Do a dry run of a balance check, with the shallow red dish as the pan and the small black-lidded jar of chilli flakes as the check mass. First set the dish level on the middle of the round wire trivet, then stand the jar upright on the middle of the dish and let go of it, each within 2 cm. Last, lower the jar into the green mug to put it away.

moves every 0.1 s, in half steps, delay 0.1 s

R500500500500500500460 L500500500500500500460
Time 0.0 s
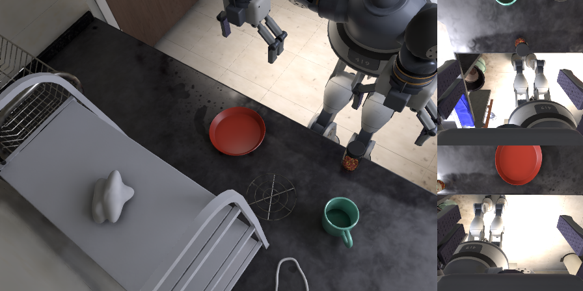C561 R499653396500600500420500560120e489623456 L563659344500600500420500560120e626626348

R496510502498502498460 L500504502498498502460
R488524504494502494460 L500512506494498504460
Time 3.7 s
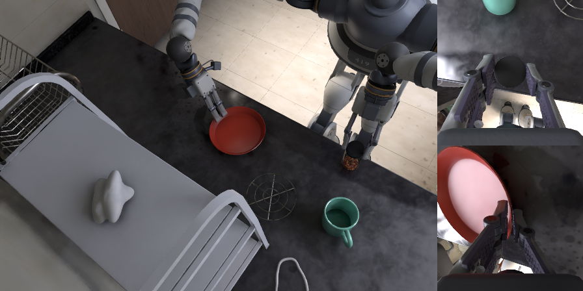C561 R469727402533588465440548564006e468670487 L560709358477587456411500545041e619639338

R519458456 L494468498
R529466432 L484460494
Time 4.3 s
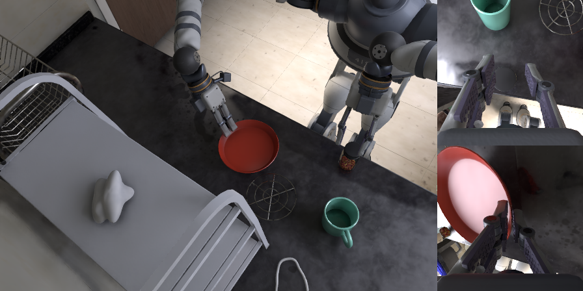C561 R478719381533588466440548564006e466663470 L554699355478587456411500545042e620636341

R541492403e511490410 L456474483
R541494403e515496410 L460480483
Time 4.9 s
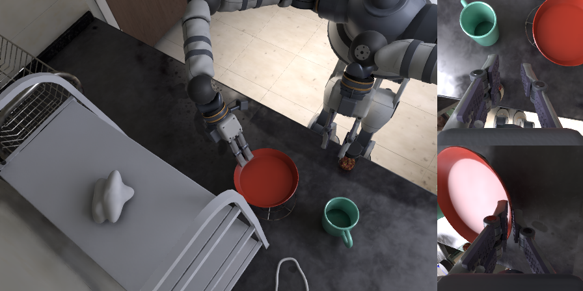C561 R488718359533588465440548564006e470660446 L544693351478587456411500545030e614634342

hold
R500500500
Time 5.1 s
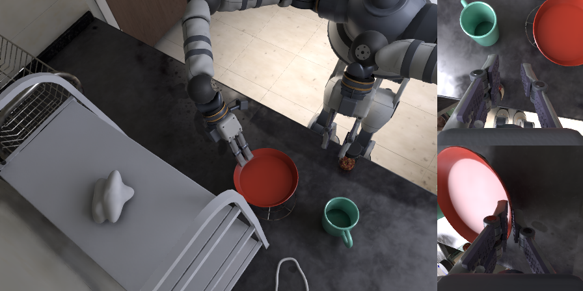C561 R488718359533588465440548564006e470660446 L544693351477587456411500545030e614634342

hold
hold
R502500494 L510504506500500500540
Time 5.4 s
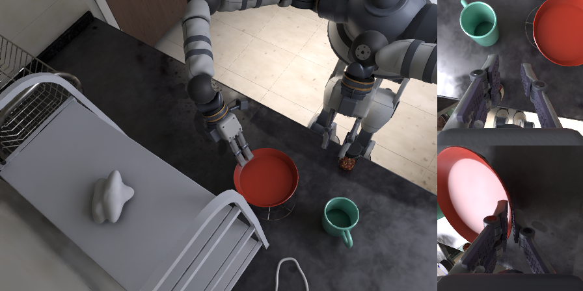C561 R488718359533588465440548564006e470660446 L544693351477587456411500545030e614634342

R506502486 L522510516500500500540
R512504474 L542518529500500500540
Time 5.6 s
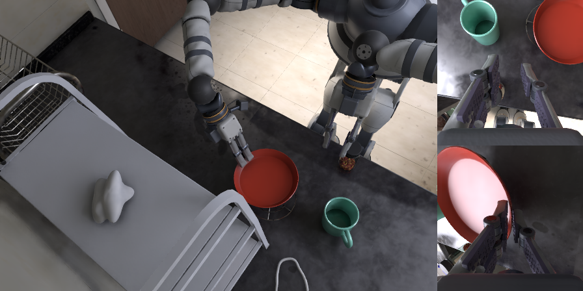C561 R488718358533588465440548564006e470660446 L545694352477587456411500545030e615634342

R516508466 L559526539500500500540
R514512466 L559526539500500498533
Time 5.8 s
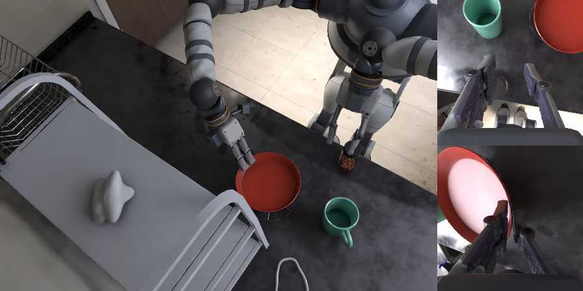C561 R490719354533588465440548564006e471660441 L552697357477586455411500545062e618634342

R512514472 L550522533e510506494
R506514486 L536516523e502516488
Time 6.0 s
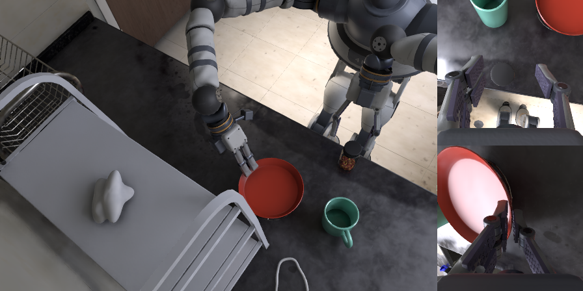C561 R491720351533588465440548564006e472661438 L558699361477586455411500546070e619634342

R502512494 L524512516e498516488
hold
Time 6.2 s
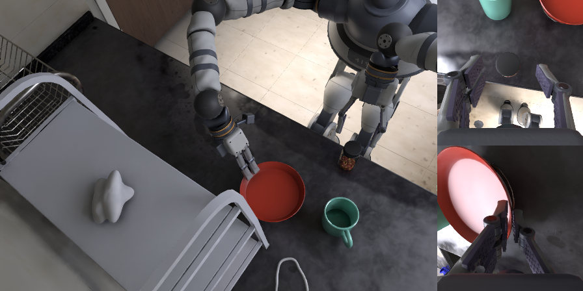C561 R491722350533588465440548564006e473661437 L560700362477586455411500545072e619636341

hold
hold
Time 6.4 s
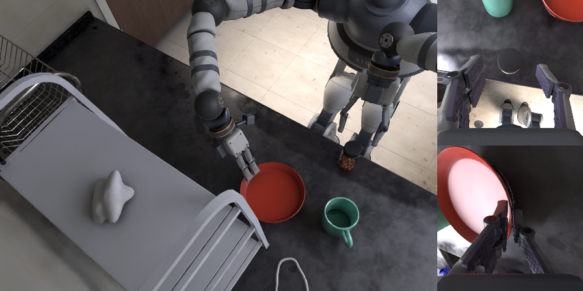C561 R491722350533588465440548564006e473661437 L561701363477587455411500545072e619636341

hold
hold
R500508500
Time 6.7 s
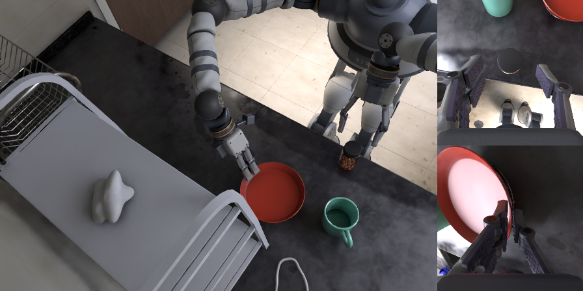C561 R491722350533588465440548564006e473661437 L561701363478587455411500545072e619636341

R500516500
R500516500
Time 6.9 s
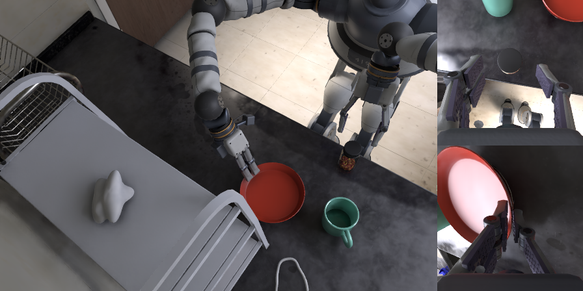C561 R491724350533588465440548564006e473662437 L561701363478587455411500545072e619636341

R500510500500500500518
hold
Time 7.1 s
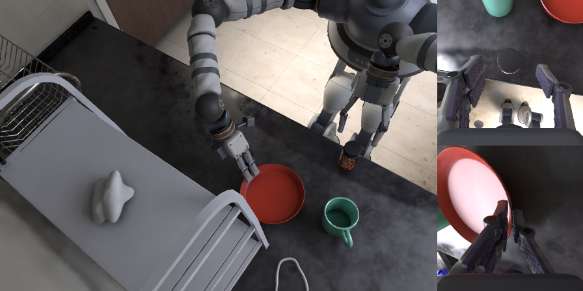C561 R491724350533588465440548564006e473662437 L561701363478587455411500545072e619636341

hold
R500502500
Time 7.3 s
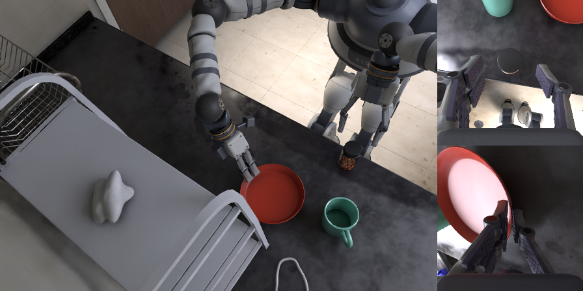C561 R491725350533588465440548564006e473663437 L561701363478587455411500545072e619636341

hold
hold
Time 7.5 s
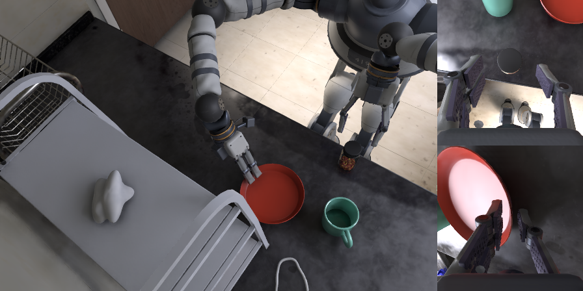C561 R491725350533588465440548564024e473663437 L561701363478587455411500545072e619636341

hold
hold
R494486506 L498514494
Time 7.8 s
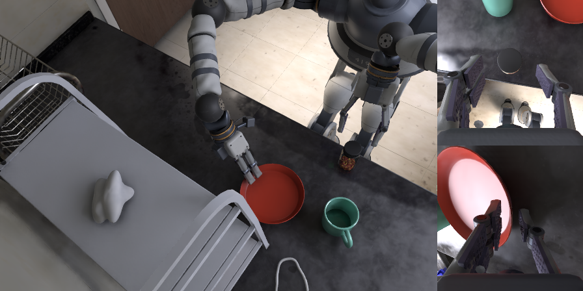C561 R491725350533588465440548564024e473663437 L561701363478587455411500545072e619636341

R486468516 L494528486
R470446532 L490538482
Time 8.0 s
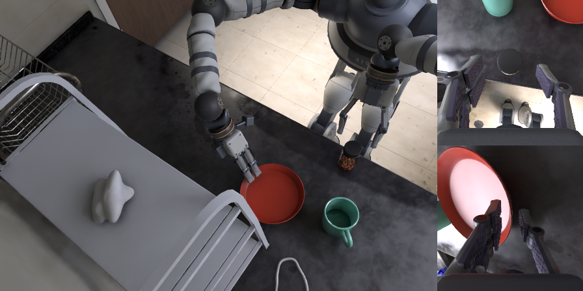C561 R490723351533588465440548564024e472662437 L560703362478587455411501545072e619636340

R455436549500500500540e483480550 L490538480500500502460
R437444565500500500540e481492564 L492530484500500502460
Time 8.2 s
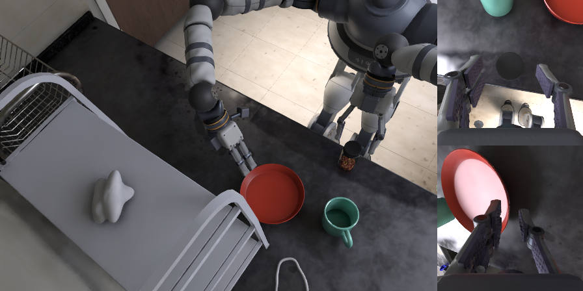C561 R487717355533587464440548564024e471660441 L559707360478587455411501545072e618639339

R429460575502500500540 L496520490500500500460
R431470571502498500540 L496508496500500500461
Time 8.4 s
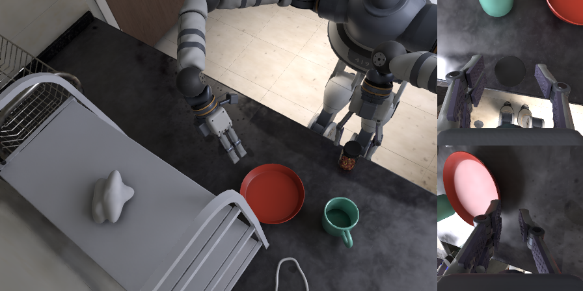C561 R478710364533587464440549564028e469658452 L558710358478587456411500545050e617642337

R441476561502498500540
R459486543502500500540 L500502500
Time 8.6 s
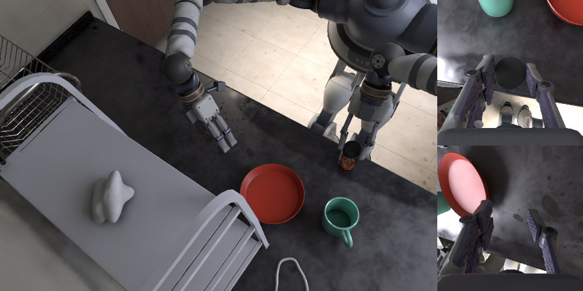C561 R473708369533587464440549563061e468658455 L558710358478587456411500545041e617642337

R472492528500500500540
R486496514500500500540
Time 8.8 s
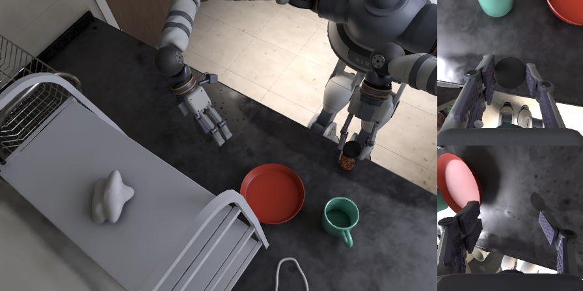C561 R469707373533587464440549564091e467658458 L558710358478587456411500545041e617642337

R496498504502500500500
hold
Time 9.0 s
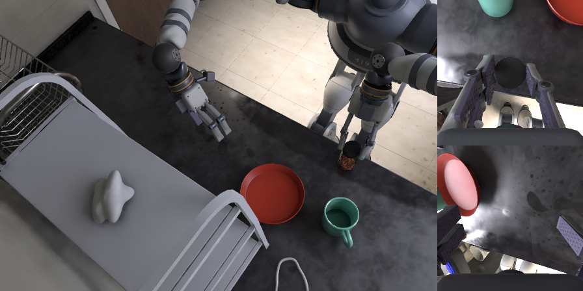C561 R468706374533587464440549563120e467658460 L558710358477587455411500545041e617642337

hold
hold
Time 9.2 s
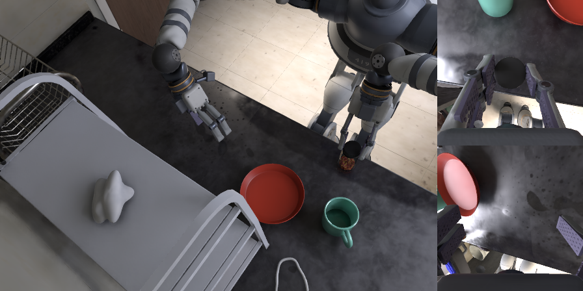C561 R468706374533588465440548564120e467658460 L558710358477587455411500545041e617642337

hold
L500486500
L498466498
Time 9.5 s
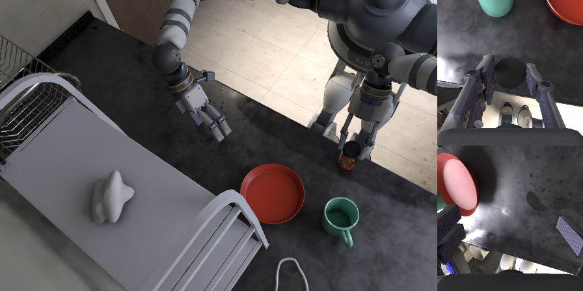C561 R468706374533588465440548564120e467658460 L558709358478587456411500545041e617642337

L486444494
L470434488
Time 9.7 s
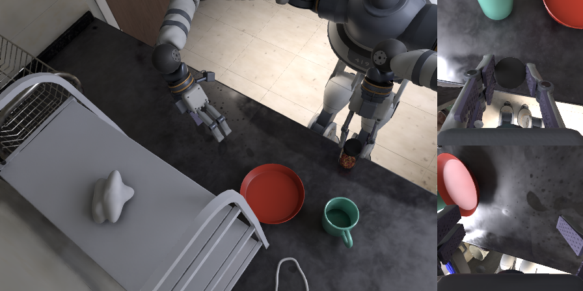C561 R468706374533588465440548564120e467658460 L557704357478587456411500545041e619639339

L446446479
L426464469
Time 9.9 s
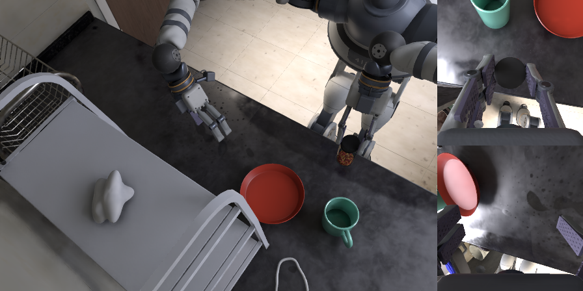C561 R468706374533588465440548564120e467658460 L552697355478587456411500545041e618637340

L409482461
L401492457
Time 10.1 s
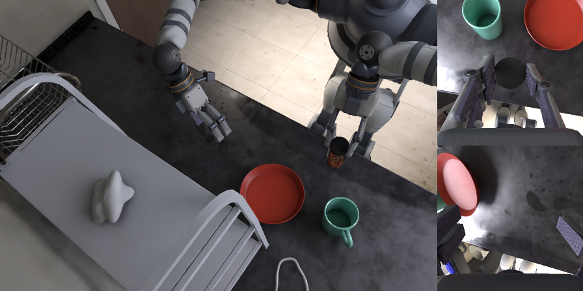C561 R468706374533588465440548564120e467658460 L543695351479587456411501545041e612637341

L397498455
L397498457
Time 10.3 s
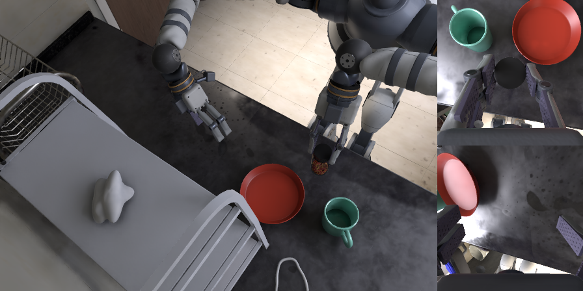C561 R468706374533588465440548564120e467658460 L535695348479587456411501545041e608638342

L397500457
L399502459
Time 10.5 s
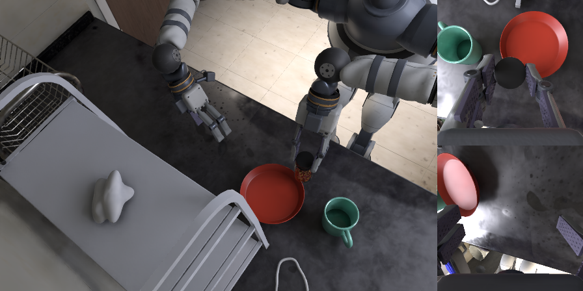C561 R468706374533588465440548564120e467658460 L524695343479588456411501545041e601639343

L413510463
L432516471
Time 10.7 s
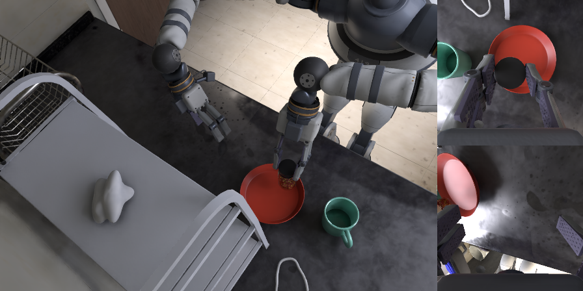C561 R468706374533588465440548564120e467658460 L513695339479588456411501545041e593642346

L460520483
L482522492
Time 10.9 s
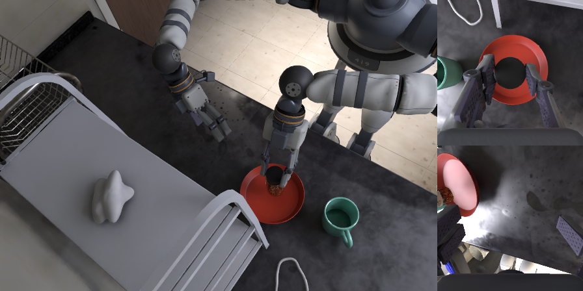C561 R468706374533588465440548564120e467658460 L507698336478587456411500545041e585646348

L496514498
hold
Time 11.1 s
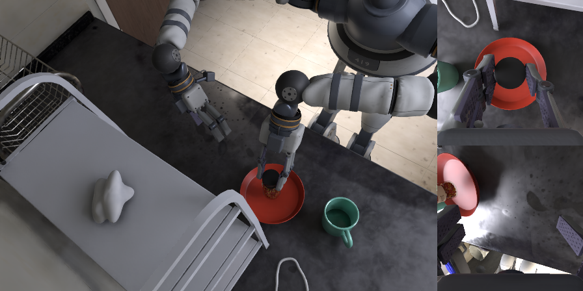C561 R468706374533588465440548564120e467658460 L506699336478587456411500545041e585646348

L500500500
hold
L500502500
L500514500
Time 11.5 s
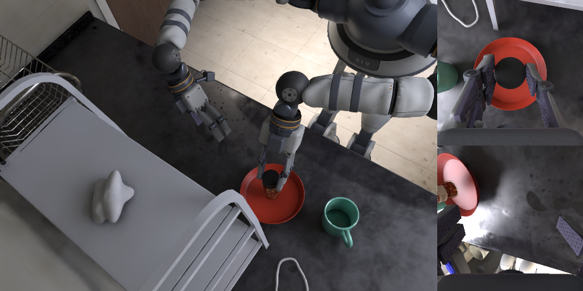C561 R468706374533588465440548564120e467658460 L506700336478587456411500545041e585647348

L500524500
L500524500
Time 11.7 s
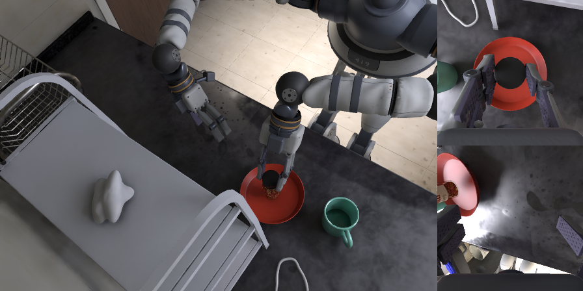C561 R468706374533588465440548564120e467658460 L506701336478587456411500545041e585647348

L500518500500500500531
hold
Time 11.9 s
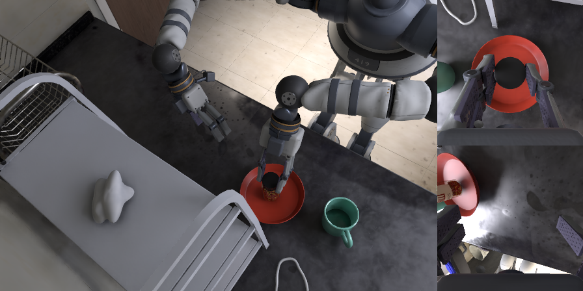C561 R468706374533588465440548564120e467658460 L506704336478587455411500545041e585649347

hold
hold
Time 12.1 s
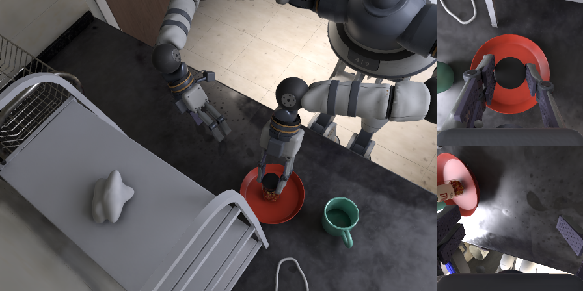C561 R468706374533588465440548564120e467658460 L506704336477587455411500545041e585649347

hold
L500502500
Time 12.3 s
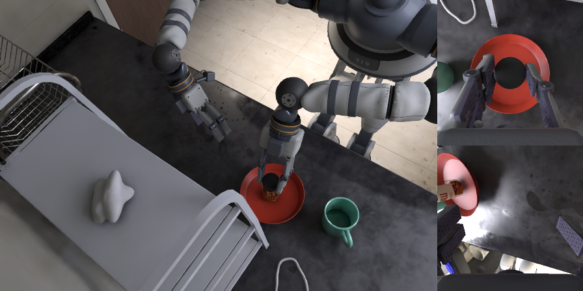C561 R468706374533588465440548564120e467658460 L506705336478587455411500545056e585649347

hold
hold
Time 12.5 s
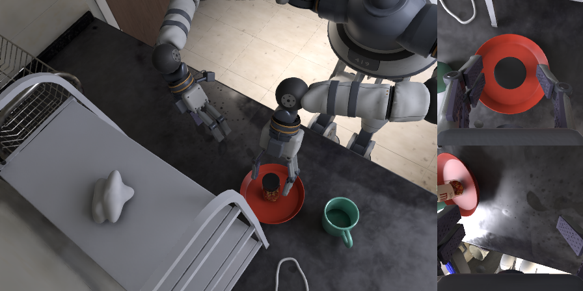C561 R468706374533588465440548564120e467658460 L506705336478587456411500545072e585649347

hold
hold
L504488506
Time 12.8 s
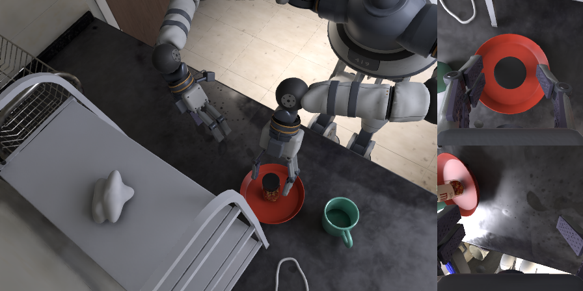C561 R468706374533588465440548564120e467658460 L506705336478587456411500545072e585649347

L506476512
L510464518
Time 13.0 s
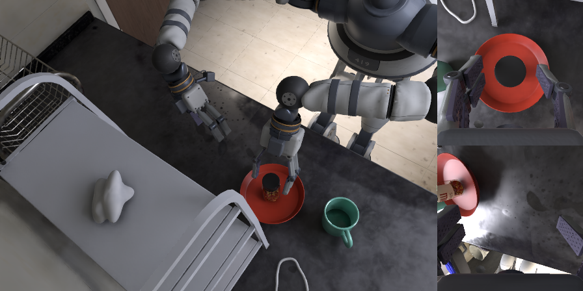C561 R468706374533588465440548564120e467658460 L507702337477587456411500545072e585647348

L510458522e510482504
L508466518
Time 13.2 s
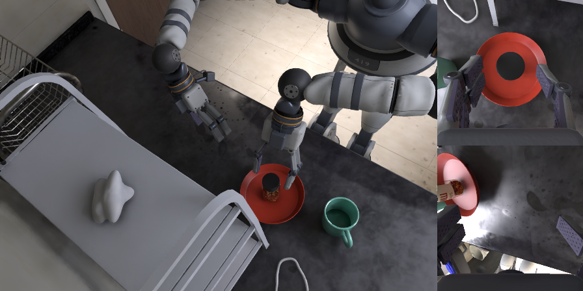C561 R468706374533588465440548564120e467658460 L508698339477587456411500545072e586645348

L506478512
L502490506
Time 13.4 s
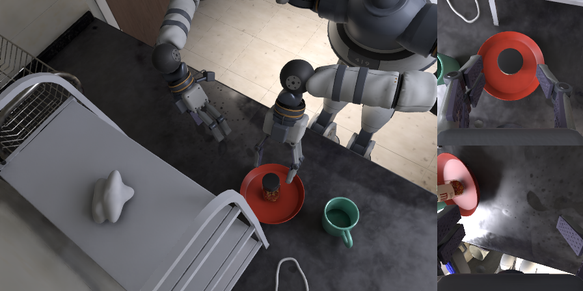C561 R468706374533588465440548564120e467658460 L508695340477587455411500545072e587644348

hold
hold
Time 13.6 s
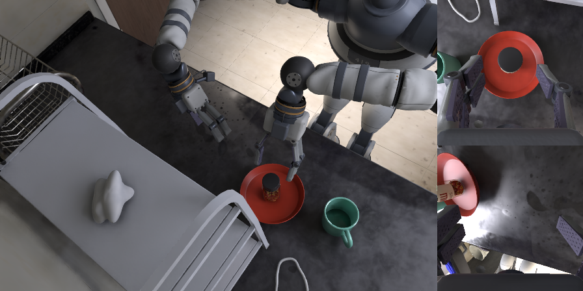C561 R468706374533588465440548564120e467658460 L509695341477587455411500545072e587644349

hold
L498514492
L494528486
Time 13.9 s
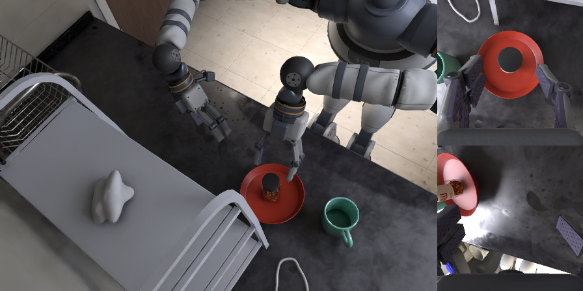C561 R468706374533588465440548564120e467658460 L508695341478587456411500545072e587644349

L490538480
L488538480500500500460
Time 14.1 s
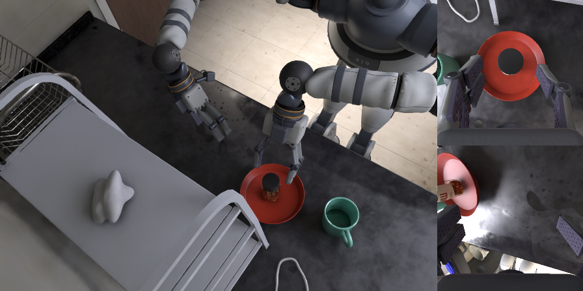C561 R468706374533588465440548564120e467658460 L508699339478587456411500545072e586647348

L492530484500500500460
L496520490498500500460
